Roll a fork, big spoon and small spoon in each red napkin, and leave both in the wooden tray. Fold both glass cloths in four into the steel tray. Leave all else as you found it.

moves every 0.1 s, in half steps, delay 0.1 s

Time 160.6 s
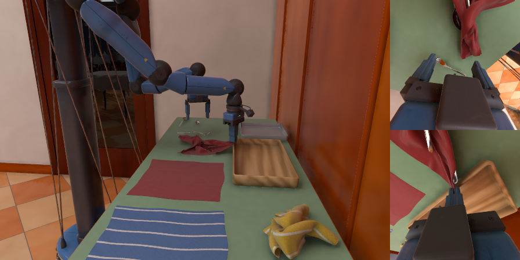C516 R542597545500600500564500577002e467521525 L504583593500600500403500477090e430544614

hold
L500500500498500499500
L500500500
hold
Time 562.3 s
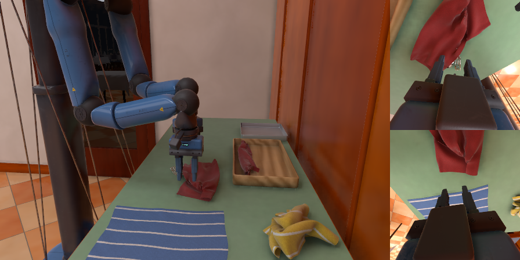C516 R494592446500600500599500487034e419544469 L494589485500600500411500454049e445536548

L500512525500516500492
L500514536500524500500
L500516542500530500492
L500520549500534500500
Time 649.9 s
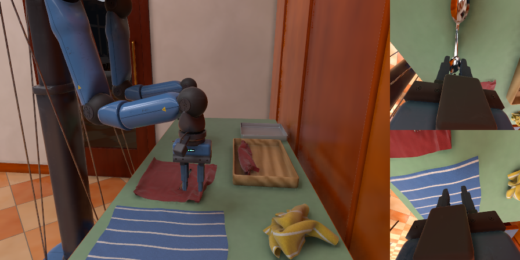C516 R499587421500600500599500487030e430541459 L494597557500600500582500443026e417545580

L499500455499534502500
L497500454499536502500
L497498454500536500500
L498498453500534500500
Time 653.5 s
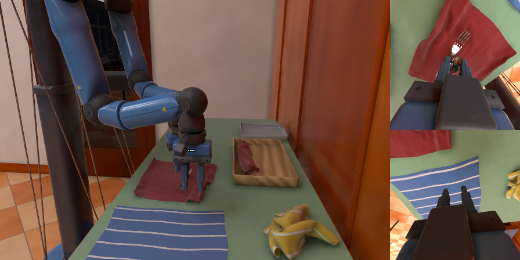C516 R499587421500600500599500487030e430541459 L490598472500600500402500479026e446532540

L499506478500520500500
L499512478500520500500
L500518481500520500500
L500522483498518499500
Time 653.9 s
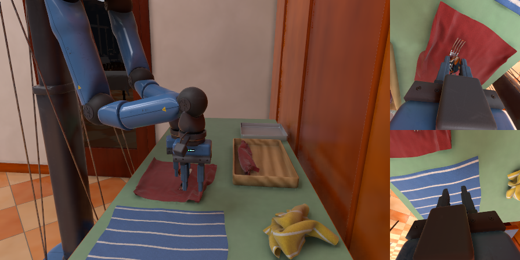C516 R499587421500600500599500487030e430541459 L489601467500600501400500496026e448527534

L500520487498514499500
L499516491500510500500
L499508496500506500500
hold
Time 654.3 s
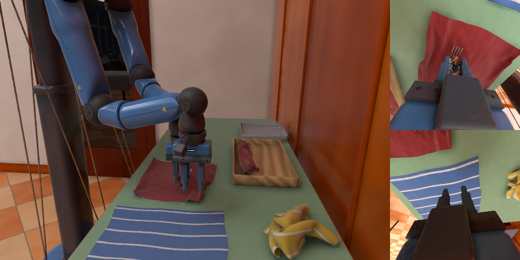C516 R499587421500600500599500487030e430541459 L489605465500600500400500504026e449525531

L500500500
hold
hold
L500504500
L500510500
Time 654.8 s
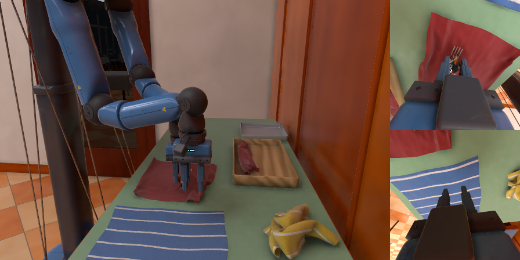C516 R499587421500600500599500487030e430541459 L489605465500600500400500504026e449525531

L500514500
L500514500
L500512500
L500508500500500500513
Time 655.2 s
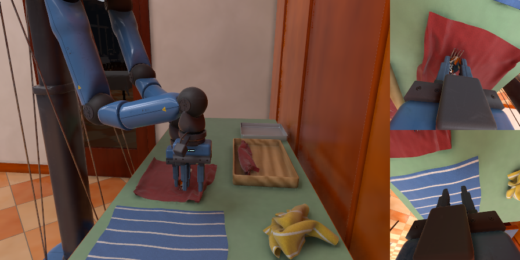C516 R499587421500600500599500487030e430541459 L489608465500600500400500504026e450524530

hold
L500500500
hold
hold
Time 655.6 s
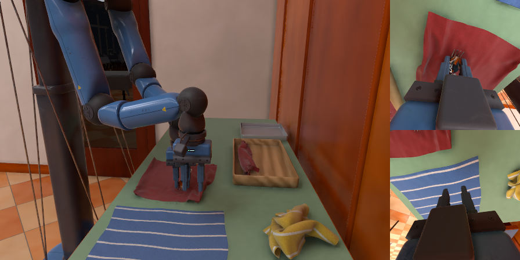C516 R499587421500600500599500487030e430541459 L489609465500600500400500504038e450524529

hold
hold
hold
L499486502
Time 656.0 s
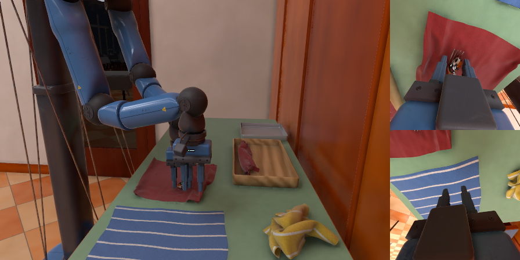C516 R499587421500600500599500487030e430541459 L489609465500600500400500504039e450524529

L499470504
L500460506
L501458509
L502464507
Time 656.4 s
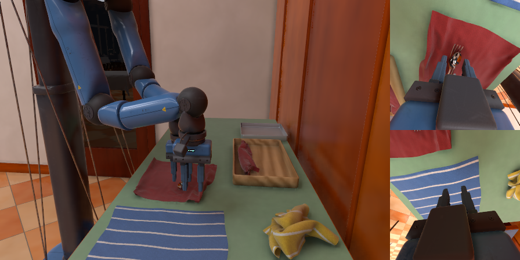C516 R499587421500600500599500487030e430541459 L490601466500600500400500505039e448527533

L500474511
L501486515
L503496522500502500500
L504500537500504500500
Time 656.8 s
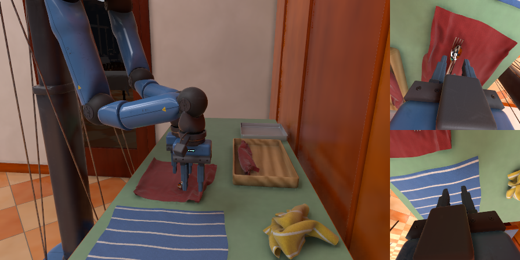C516 R499588421500600500599500487030e430541459 L490597469500600500400500505039e448529535

L504500548500506500500
L505500559500506500500
L508500568500506500497
L506500579500508500500
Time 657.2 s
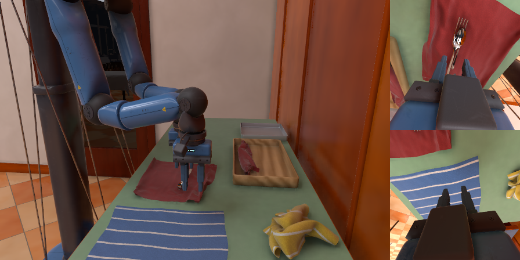C516 R499587421500600500599500487030e430541459 L491597480500600500400500509039e445534544

L506500585502510501500
L509502590502510501500
L509502596500510500500
L509500601500512500500
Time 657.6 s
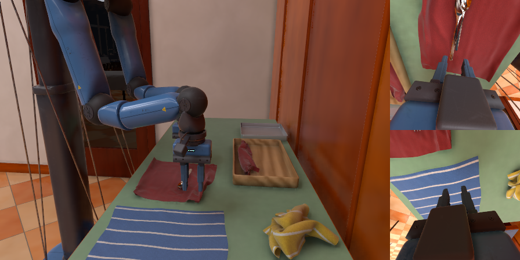C516 R499588421500600500599500487030e430541459 L493597500500600500401500516036e440540557

L509500603502512501500
L509500603503512499500
L510500603503512499497
L510500603500512500500
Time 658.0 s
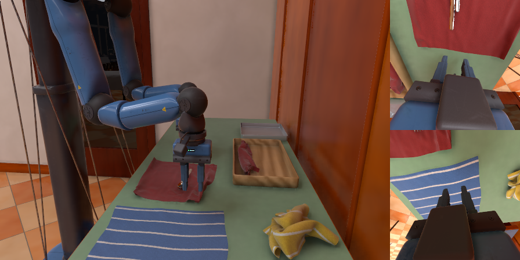C516 R499587421500600500599500487030e430541459 L495597523500600500403500526036e432543570

L509500601500512500500
L509500596503512499500
L510500592503510499500
L508500586502510501500
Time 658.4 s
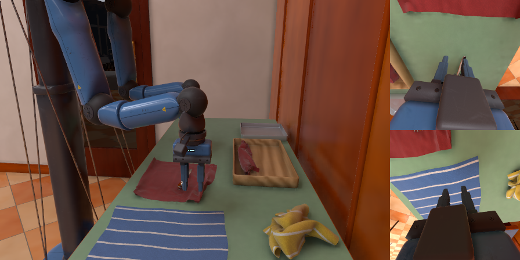C516 R499587421500600500599500487030e430541459 L497597547500600499406500535033e423545578

L508500579502510501500
L508500568503508499500
L507502560501506498496
L506500549500506500500
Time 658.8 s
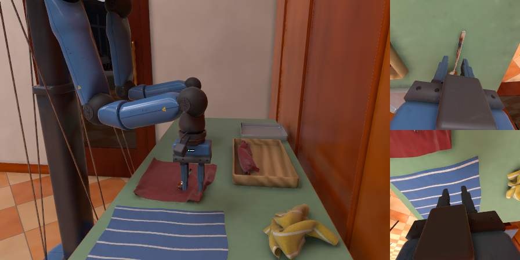C516 R499587421500600500599500487030e430541459 L498597563500600499409500541033e420545579

L504500537502504501500
L503500520503502499500
hold
hold
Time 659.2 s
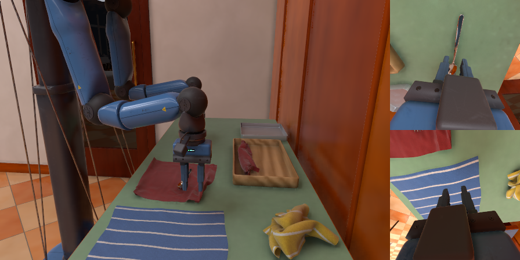C516 R499587421500600500599500487030e430541459 L499597568500600500410500543029e420545579

hold
hold
hold
L499506502
L499514502
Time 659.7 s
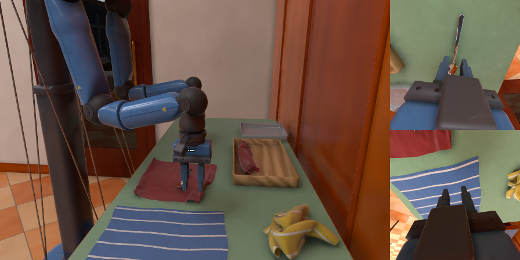C516 R499587421500600500599500487030e430541459 L499597568500600500410500543029e420545579

L499520502
L499524502
L500526500
L500526500
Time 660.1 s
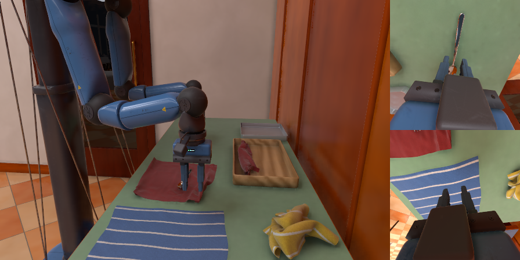C516 R499587421500600500599500487030e430541459 L499602569500600500410500543029e420545579

L499526502
L499524502
L500520500
L500514500
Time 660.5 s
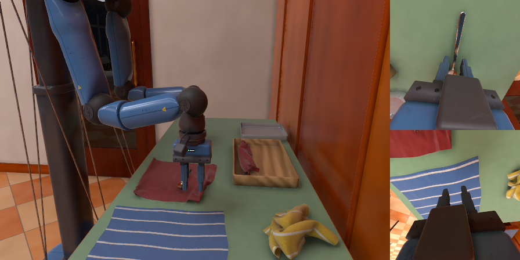C516 R499587421500600500599500487030e430541459 L499608569500600500410500543029e420545579

L500506500
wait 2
L500500500500500500494
hold
L500500500500500500494
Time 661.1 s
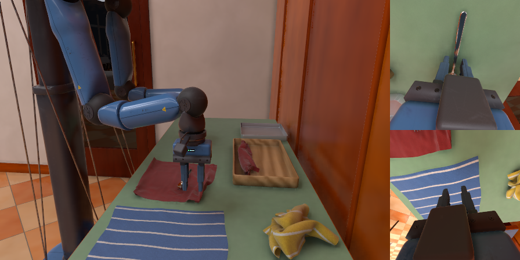C516 R499587421500600500599500487030e430541459 L499610569500600500410500543029e420545579

hold
L500500500500500500494
hold
L499498502500500500494
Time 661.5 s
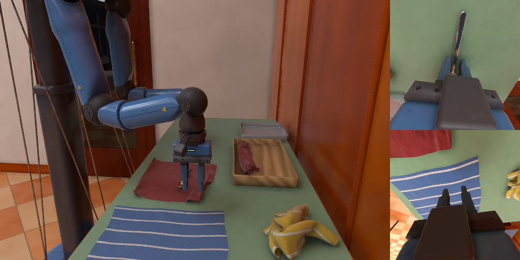C516 R499587421500600500599500487030e430541459 L499610569500600500410500543023e420545579

L499498502500500500494
L498500499
hold
hold
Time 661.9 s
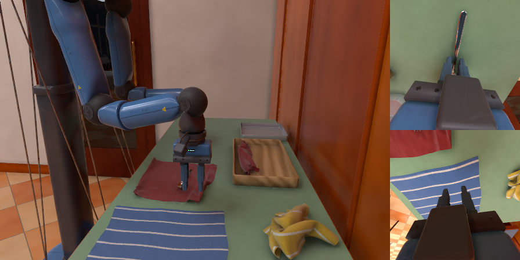C516 R499587421500600500599500487030e430541459 L499610569500600500410500543017e420545579

L500500500500500500496
hold
L500500500500500500497
hold
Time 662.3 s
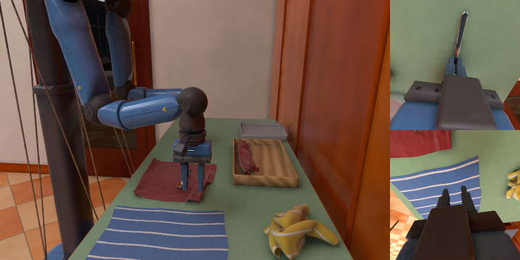C516 R499587421500600500599500487030e430541459 L499610569500600500410500543007e420545579

hold
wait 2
L501488498500498500500
L501474498500496500500
L499464496500496500500
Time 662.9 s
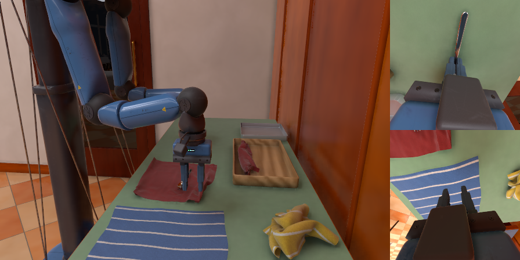C516 R499587421500600500599500487030e430541459 L499609569500600500410500543006e420545579

L500462494500494500500
L501466492500492500500
L501474490500494500500
L500484483500494500500
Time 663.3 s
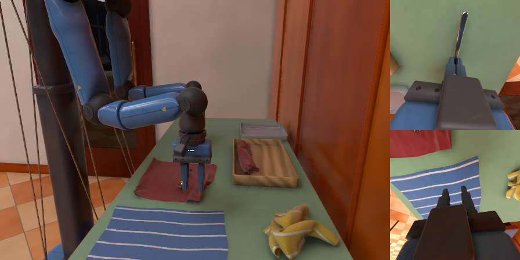C516 R499587421500600500599500487030e430541459 L499600567500600500407500538006e420545579

L499492472500494500500
L496494456500494500500
L493494440499494502500
L492496425499494502500
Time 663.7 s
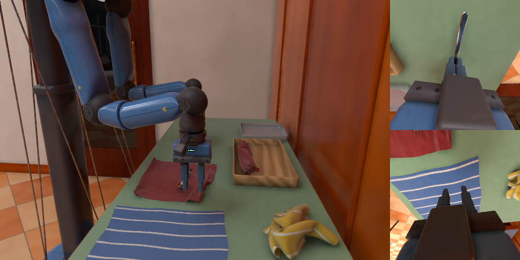C516 R499587421500600500599500487030e430541459 L499598559500600500406500533006e422545579

L494496415498492499500
L493496406498492499500
L491496399500494500500
L491496393500494500500
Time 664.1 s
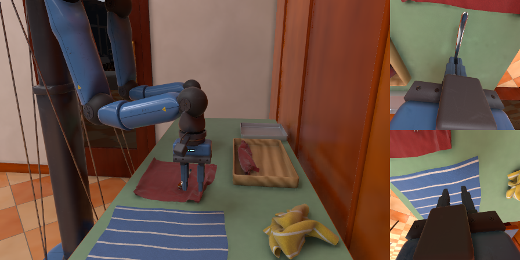C516 R499587421500600500599500487030e430541459 L497598542500600500404500529006e425545577

L492496391498494499500
L492496391498494499500
L491498393497494501500
L491498397497494501500
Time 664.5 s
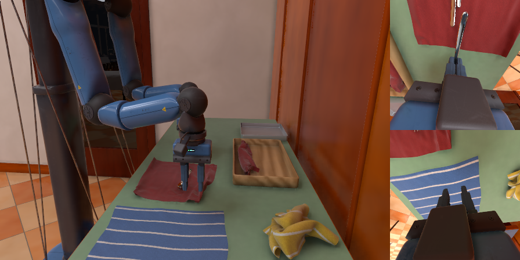C516 R499587421500600500599500487030e430541459 L495597515500600501403500524006e435542566

L491496406
L492496414498496499500
L494498426500496500500
L495498441500496500500
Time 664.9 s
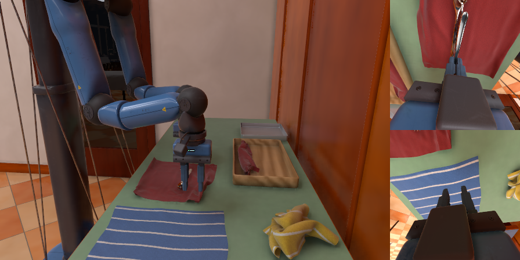C516 R499588421500600500599500487030e430541459 L493597497500600500402500521006e440540557

L496498456
L496504469
L498510476498498499500
L498516480
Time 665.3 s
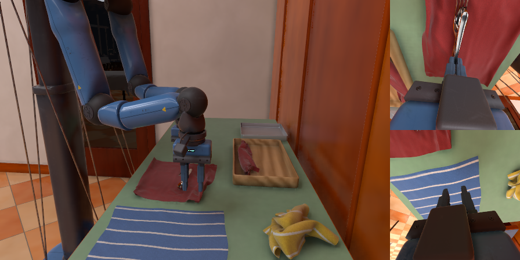C516 R499588421500600500599500487030e430541459 L492597487500600501402500519006e443537549

L500520483
L500522489
L498520493
L499518496
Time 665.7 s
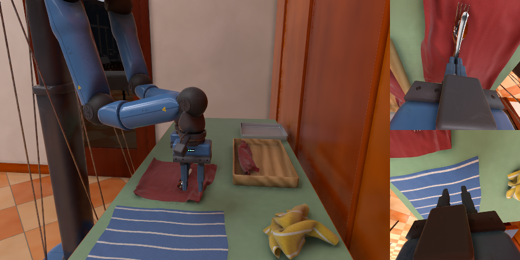C516 R499587421500600500599500487030e430541459 L492602483500600500402500518006e444535547

L500518500
L499514502
L500510500500498500522
hold
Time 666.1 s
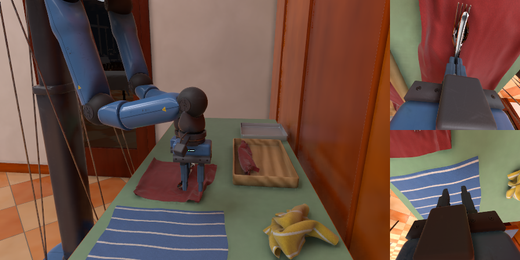C516 R499587421500600500599500487030e430541459 L492606483500600500402500518006e445535546

hold
hold
hold
hold
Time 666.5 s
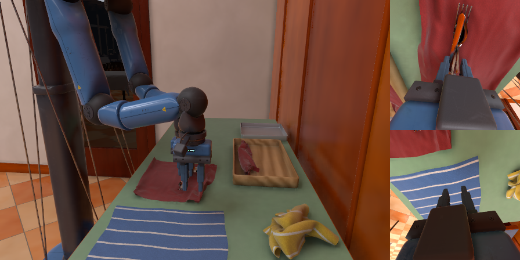C516 R499587421500600500599500487030e430541459 L492606482500600500401500517028e445535546

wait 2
L499486502
L501470504
L501460504
L500456506
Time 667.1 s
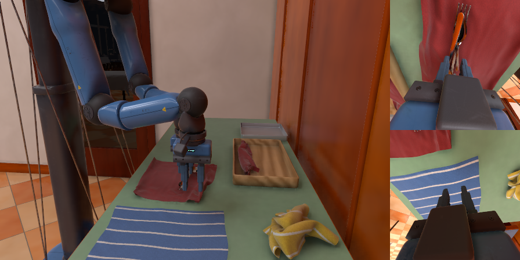C516 R499588421500600500599500487030e430541459 L492602483500600500401500517028e444535547

L502462507
R499500502 L501474509
R499502508 L505488515
R500504517500500500504 L512498519500500500504
